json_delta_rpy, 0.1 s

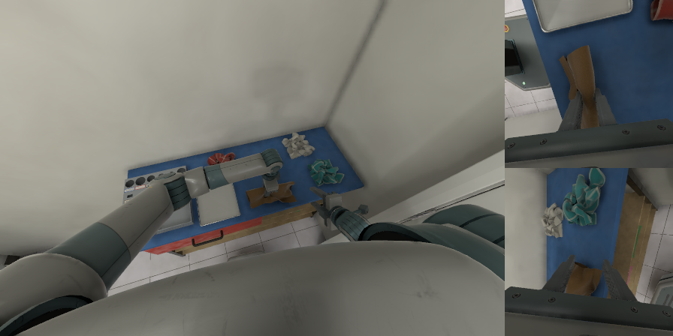R 366 -346 873, 71 1 -71, -71 0 -71, 61. L 455 -155 828, 0 0 -100, 100 1 0, 25. Base. Head -12 58. Camera 120 -17 1611, 52 -11 -85, -21 -98 0

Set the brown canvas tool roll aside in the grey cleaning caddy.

{"left": {"position": {"x": 0.4, "y": -0.2, "z": 4.6}, "grip": 0.12}}
